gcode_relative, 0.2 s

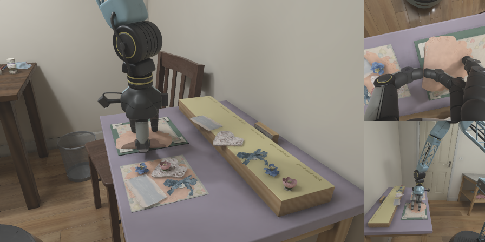R 673 -13 15, 0 8 -100, -1 100 8, 0, tips 0 -12 157, 30 98 174, 0 6 160, -30 98 175. Base. Camera 708 -638 373, 10 90 -42, 99 -10 1

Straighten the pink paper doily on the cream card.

G91 G1 X0.0 Y0.0 Z1.4 A-1.2 B0.3 C0.1 S0.0
